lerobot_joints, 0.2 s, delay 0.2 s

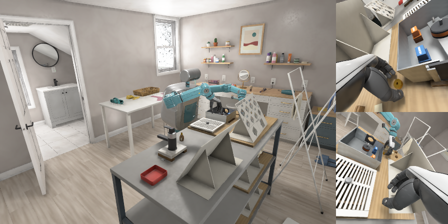R joints 118 51 -82 89 115 -76 -25, 550 -210 193, 0 0 -100, 40 92 0, 27, tips 15 26 125, 21 68 126, 5 68 126. L joints 106 52 -91 92 105 -56 -23, 584 207 51, 0 -1 -100, -52 85 0, 46, tips 15 -15 124, 21 -76 125, 4 -76 126. Torso joints 195. Base. Camera 1250 -1461 665, -66 68 -32, 73 69 -4
{"right_j1.pos": 118.0, "right_j2.pos": 51.4, "right_j3.pos": -81.5, "right_j4.pos": 89.3, "right_j5.pos": 115.2, "right_j6.pos": -76.3, "right_j7.pos": -25.1, "right_grip.pos": 28, "right_thumb_x.pos": 15.3, "right_thumb_y.pos": 25.7, "right_thumb_z.pos": 124.8, "right_index_x.pos": 21.3, "right_index_y.pos": 67.8, "right_index_z.pos": 125.6, "right_middle_x.pos": 4.5, "right_middle_y.pos": 68.3, "right_middle_z.pos": 125.9, "left_j1.pos": 106.1, "left_j2.pos": 52.2, "left_j3.pos": -91.3, "left_j4.pos": 92.1, "left_j5.pos": 105.3, "left_j6.pos": -55.9, "left_j7.pos": -22.6, "left_grip.pos": 48, "left_thumb_x.pos": 14.8, "left_thumb_y.pos": -15.5, "left_thumb_z.pos": 124.3, "left_index_x.pos": 21.4, "left_index_y.pos": -76.0, "left_index_z.pos": 125.4, "left_middle_x.pos": 4.4, "left_middle_y.pos": -76.2, "left_middle_z.pos": 125.6, "t1.pos": 195.1, "forward.pos": 0.0, "left.pos": 0.0, "turn_left.pos": 0.0}

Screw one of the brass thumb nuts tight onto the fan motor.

{"right_j1.pos": 118.0, "right_j2.pos": 51.4, "right_j3.pos": -81.5, "right_j4.pos": 89.3, "right_j5.pos": 115.2, "right_j6.pos": -76.3, "right_j7.pos": -25.1, "right_grip.pos": 28, "right_thumb_x.pos": 15.2, "right_thumb_y.pos": 25.8, "right_thumb_z.pos": 124.8, "right_index_x.pos": 21.3, "right_index_y.pos": 67.0, "right_index_z.pos": 125.6, "right_middle_x.pos": 4.5, "right_middle_y.pos": 68.6, "right_middle_z.pos": 125.8, "left_j1.pos": 104.5, "left_j2.pos": 52.2, "left_j3.pos": -91.5, "left_j4.pos": 92.1, "left_j5.pos": 104.5, "left_j6.pos": -54.4, "left_j7.pos": -23.0, "left_grip.pos": 39, "left_thumb_x.pos": 14.8, "left_thumb_y.pos": -19.3, "left_thumb_z.pos": 124.3, "left_index_x.pos": 21.4, "left_index_y.pos": -72.6, "left_index_z.pos": 125.4, "left_middle_x.pos": 4.3, "left_middle_y.pos": -72.3, "left_middle_z.pos": 125.6, "t1.pos": 195.1, "forward.pos": 0.0, "left.pos": 0.0, "turn_left.pos": 0.0}
